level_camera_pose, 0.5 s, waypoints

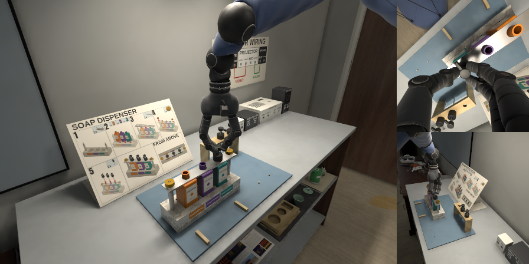R 58 322 590, 0 100 0, -100 0 -1, 10, tips 0 -16 176, 15 15 178, -15 16 177. Base. Camera 1341, -1 42 91, 100 3 0
R514580397500600500400500499010t500500500i500500500m500500500 B500500500

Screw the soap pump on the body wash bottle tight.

R514580397500600500400500508010t500499500i500502500m500501500
